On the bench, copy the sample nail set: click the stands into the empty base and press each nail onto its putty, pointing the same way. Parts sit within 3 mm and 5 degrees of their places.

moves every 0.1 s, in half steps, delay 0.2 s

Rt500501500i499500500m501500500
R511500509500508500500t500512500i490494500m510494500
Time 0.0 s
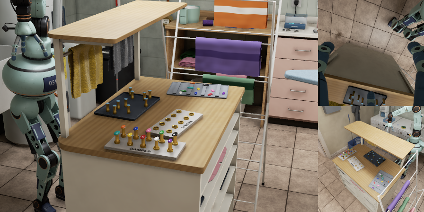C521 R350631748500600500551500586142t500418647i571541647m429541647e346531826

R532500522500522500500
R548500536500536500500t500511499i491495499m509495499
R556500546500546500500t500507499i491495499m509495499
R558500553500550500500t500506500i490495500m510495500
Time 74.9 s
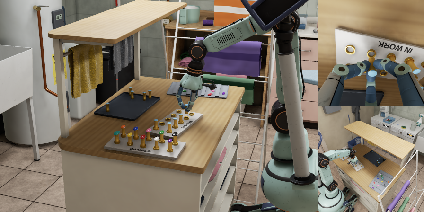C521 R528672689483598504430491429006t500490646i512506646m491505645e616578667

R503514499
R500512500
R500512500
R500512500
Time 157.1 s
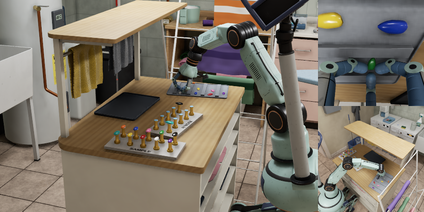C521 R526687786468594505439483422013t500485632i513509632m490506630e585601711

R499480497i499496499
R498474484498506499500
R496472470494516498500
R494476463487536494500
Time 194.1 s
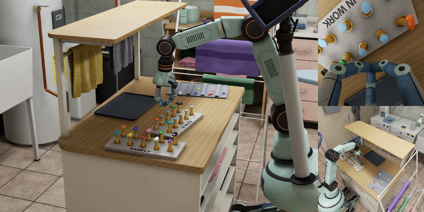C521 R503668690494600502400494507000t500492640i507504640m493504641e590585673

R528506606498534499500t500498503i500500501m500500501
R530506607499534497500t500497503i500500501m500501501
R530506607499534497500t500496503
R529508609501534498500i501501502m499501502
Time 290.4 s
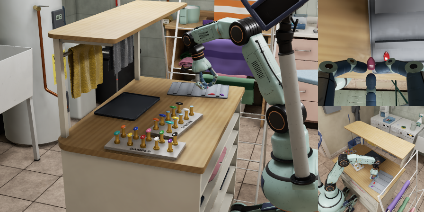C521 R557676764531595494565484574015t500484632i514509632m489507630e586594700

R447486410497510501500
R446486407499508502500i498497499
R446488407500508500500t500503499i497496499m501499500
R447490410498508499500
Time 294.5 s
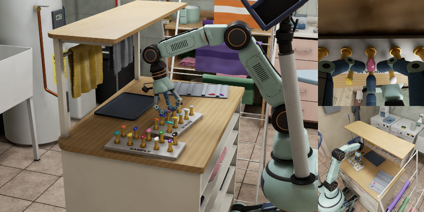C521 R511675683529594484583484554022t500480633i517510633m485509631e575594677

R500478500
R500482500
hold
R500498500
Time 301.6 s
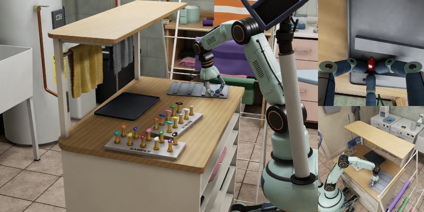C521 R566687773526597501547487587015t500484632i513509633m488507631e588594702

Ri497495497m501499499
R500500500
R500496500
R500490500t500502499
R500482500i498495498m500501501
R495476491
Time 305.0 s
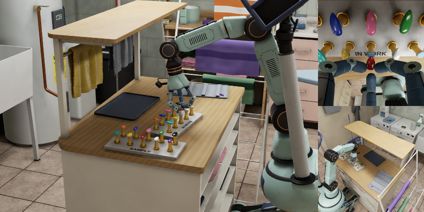C521 R524669676523597488583487554014t500483633i513508633m489507631e592584672

R499522502498490499500
R499518502500494500500
R500514500
R500510500500498500500
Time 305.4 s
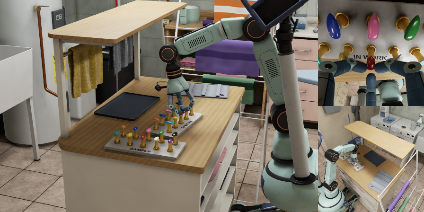C521 R524673676524596488580488559014t500483633i513508633m489507631e590585672

R500508500
R500508500
hold
hold
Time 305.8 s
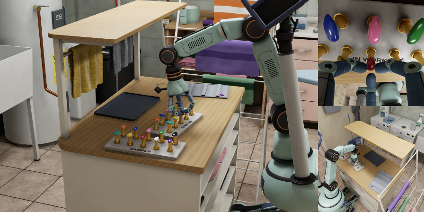C521 R524675676523597489579488560014t500483632i513508633m489507631e590585673

hold
Rt500501499i499498499
Rt500500501i499500500
Rt500498500i502501500m498501500
Rt500496500i503502500m497502500
hold
Rt500498501
Ri503501501m498501500
Rm498501501
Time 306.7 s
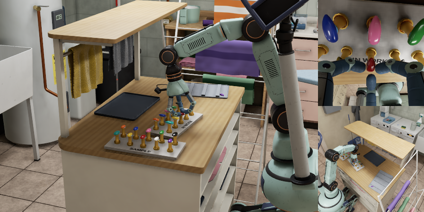C521 R524676676524597489579488560019t500480632i514510632m487508631e590585673

R500496500m498501501
R500488500m498501501
R500482500i501499500
R500478500
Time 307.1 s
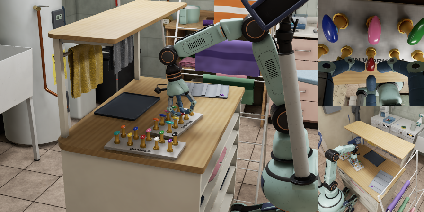C521 R524675676524596489579488559023t500480633i517511632m484510632e590585673

R500482500
hold
hold
hold
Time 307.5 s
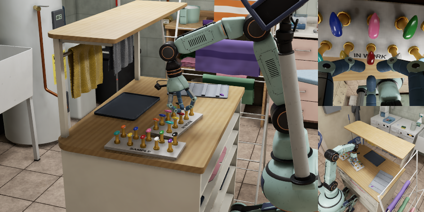C521 R524671676524597489579488559023t500480633i517510632m483510632e591584672

R497500501506500507500t500505500i496498500m504497501
R495502502511500516500
R493502501511500520500t500505500i496498500
R492504503512500518500t500504500i496498500m505497500
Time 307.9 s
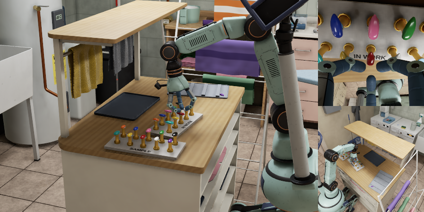C521 R524671677522597490580488559022t500481633i517509632m484510632e592584672

R495508502t500504500i496498500
R497510501503500503500t500504500i496498500
R500512500t500502498i497498498m503498497
R500510500t500500499i499500500m501499500
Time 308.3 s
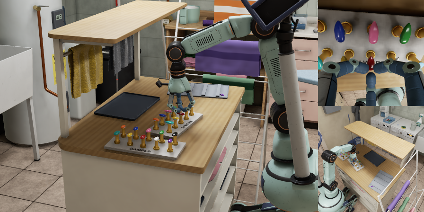C521 R522673677510599498581493559009t500488633i511506633m490506633e597582671

R500510500t500502499i497499498m504498498
R500510500t500504499i495497497m505497497
Rt500505498i494496496m507496496
R502508501m505497497
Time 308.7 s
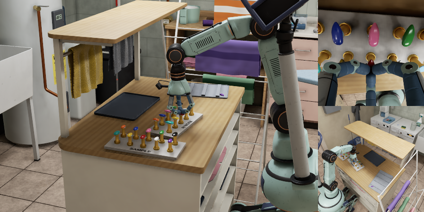C521 R522675677510600498581493559005t500489631i509506632m492505632e596582671

Rt500502500i497498499m503498498
Ri498499500m502499499
Rt500500501i499500500
Rm501500500
R502506501i500500501
R502500501
R502492501
R500484500t500500501m501500500
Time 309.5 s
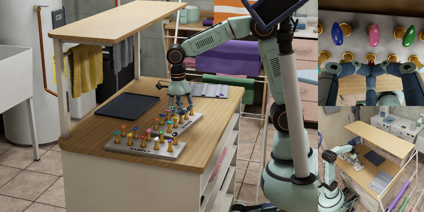C521 R522675677509600498581494559000t500492630i507504630m494503631e596582671

R501476503500498500500t500499502i502501502m498501502
R512478518497490501500m498501501
R525486539497476501500t500499501i501501501
R530494552497458501500
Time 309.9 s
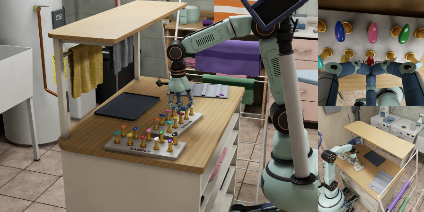C521 R522671678509600498580494560002t500491632i508504632m493504632e598582671

R532498557497442503500
R538504564497434503500
R543504571498432506500
R549508578498432504500
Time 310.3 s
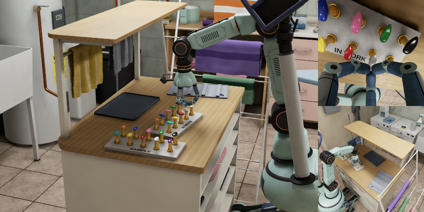C521 R529670690508600498554497584004t500490633i509505632m492505632e603580671

R551510583500432504500
R550510585500434504500
R553510590501432503500
R554512591503434503500
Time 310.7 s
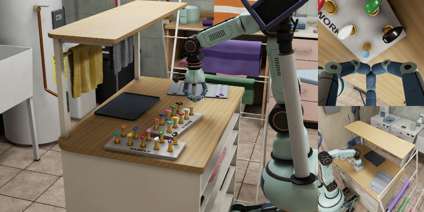C521 R539672707505600500506500600004t500490633i509505632m492505632e608579669

R553512588505436504500
R553512588505436504500
R554512591506436502500
R554512593507432503500
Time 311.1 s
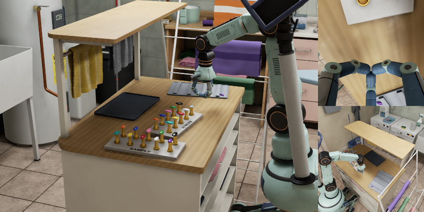C521 R551674727500600503458497591004t500490633i509505632m492505632e608579669

R551510588509432504500
R552510586512432503500
R549512582513432501500
R544512576513432501500
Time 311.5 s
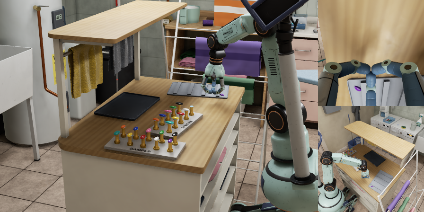C521 R562677747494600507420492559004t500490633i509505632m492505632e604580672

R539512567513434501500
R536512559513438501500
R531510550513448499500
R525510539509470500500
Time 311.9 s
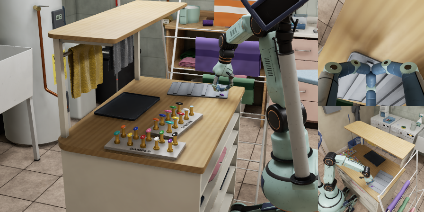C521 R572679763488599511402487512004t500490633i509505632m492505632e602582680

R516510529504490500500
R508506517
hold
hold
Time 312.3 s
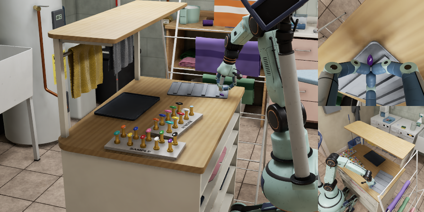C521 R576681772486598514401487492004t500490633i509505632m492505632e602583686

hold
R501512498503498499500
R499522497
R499524497503498499500
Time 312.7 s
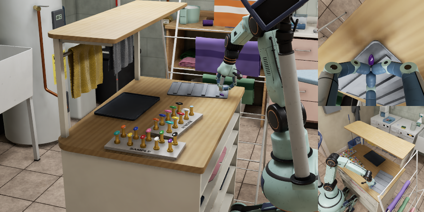C521 R576682772486598514401487492004t500490633i509505632m492505632e602583686

R498520499503498497500
R498516499
R500510500502498501500
R502506501500482500500
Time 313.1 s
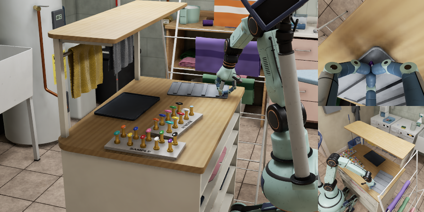C521 R576687771487598516401489490004t500490633i509505632m492505632e601584687

R504504502500466500500
R506502502500462500500
R507502503500460500500i501500501
R506502502500460500500m499501501
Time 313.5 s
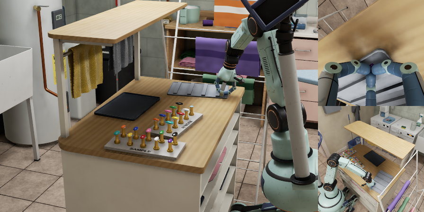C521 R576687771485598514404489474003t500490633i508505632m492505632e601584688

R504502502500460500500
R504502502499458502500
R504502502499458502500
R501502503500460500500m499501502
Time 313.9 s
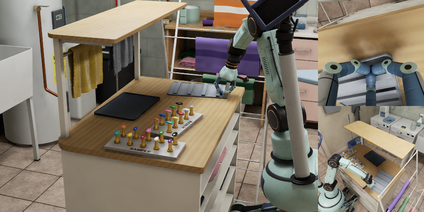C521 R577687772481598509416489446004t500490633i509505633m492505632e601585691

R501502503500460500500
R499502502500460500500
R499502502500462500500m498501502
R500502500500476500500
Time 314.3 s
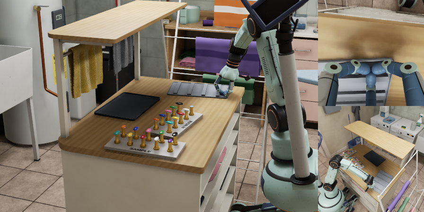C521 R578687772479598503437488423004t500490633i509505633m492505632e601586694

R500500500
R500494500
R500488500
R500480500
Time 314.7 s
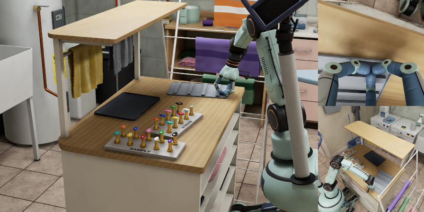C521 R578687772479598500448488415004t500490633i509505633m491505633e601586696

R500476500m501500499
R500484500
hold
hold
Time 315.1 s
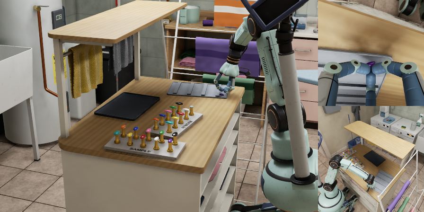C521 R578683772479598500448489415005t500490633i509505633m490506634e602586694

R497504501496522494500
R497506501494546489500
R496506500496556489500
R497506501498558490500
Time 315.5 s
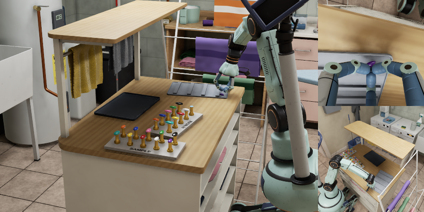C521 R578683772480598500442488419005t500490633i509505633m491506633e601586694

R497506501498556488500
R497508503498556488500
R496508500500558491500
R497510501503556493500
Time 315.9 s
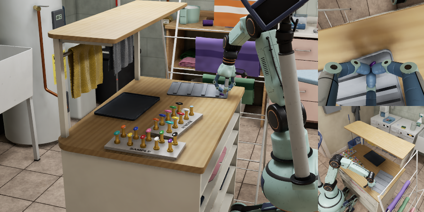C521 R577685773491599505411494456005t500490633i509505633m491506633e600586693

R497510501502538494500
R498510499502520496500
R500506500
R500502500500502500500
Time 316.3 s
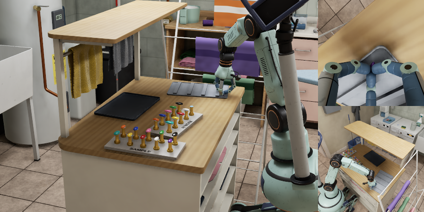C521 R577687773498600508401499488005t500490633i509505633m491506633e599586693

hold
hold
R502502501500482500500
R504502500500466500500
